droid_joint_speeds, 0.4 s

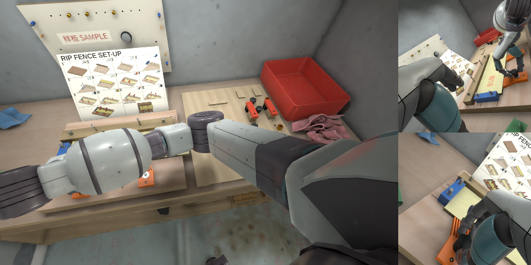R joints 69 4 -82 108 18 -110 93, 517 234 89, -1 2 -100, 99 -14 -1, 24, tips 20 36 153, 34 80 154, 8 80 154. L joints 84 77 -74 79 144 -74 -87, 636 512 241, 9 -33 -94, -22 91 -35, 119, tips 21 14 152, 30 -130 154, 6 -130 154. Torso joints 528. Base. Head -27 54. Camera 143 -33 654, 53 -27 -81, -46 -89 0

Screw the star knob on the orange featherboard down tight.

[0.31, 0.46, -0.18, 0.22, 0.53, 1.38, -1.37, 0.75, 0.000, -0.014, -0.001, 0.000, 0.010, 0.000, 0.000, 0.011, -0.001, -0.01, 0.00, 0.00, -0.02, 0.01, -0.01, -0.02, 0.00, 0.000, 0.000, 0.000, 0.000, 0.000, 0.000, 0.000, 0.000, 0.000, 0.001, 0.000, 0.000, 0.000, 0.00, 0.00]
